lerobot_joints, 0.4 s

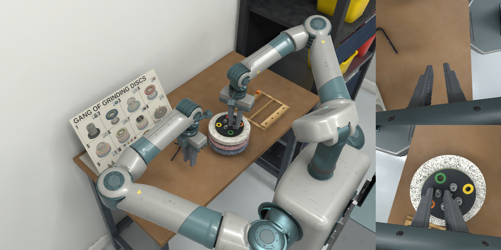R joints 119 47 -115 127 -76 76 155, 479 -228 133, 0 0 -100, 99 16 0, 22. L joints 95 23 -83 115 98 -96 -1, 493 39 147, 0 0 -100, -100 7 0, 22. Torso joints 661. Base. Camera -75 694 1275, 45 -51 -73, -77 -64 -2
{"right_j1.pos": 119.1, "right_j2.pos": 47.1, "right_j3.pos": -115.3, "right_j4.pos": 126.7, "right_j5.pos": -76.3, "right_j6.pos": 76.3, "right_j7.pos": 154.6, "right_grip.pos": 17, "left_j1.pos": 95.5, "left_j2.pos": 22.9, "left_j3.pos": -83.3, "left_j4.pos": 115.4, "left_j5.pos": 98.2, "left_j6.pos": -95.7, "left_j7.pos": -1.0, "left_grip.pos": 17, "t1.pos": 661.1, "forward.pos": 0.0, "left.pos": 0.0, "turn_left.pos": 0.0}

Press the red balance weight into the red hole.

{"right_j1.pos": 119.9, "right_j2.pos": 47.2, "right_j3.pos": -114.7, "right_j4.pos": 126.4, "right_j5.pos": -75.1, "right_j6.pos": 77.1, "right_j7.pos": 154.1, "right_grip.pos": 17, "left_j1.pos": 95.5, "left_j2.pos": 22.9, "left_j3.pos": -83.3, "left_j4.pos": 115.4, "left_j5.pos": 98.2, "left_j6.pos": -95.7, "left_j7.pos": -1.0, "left_grip.pos": 17, "t1.pos": 661.1, "forward.pos": 0.1, "left.pos": -0.1, "turn_left.pos": 0.0}
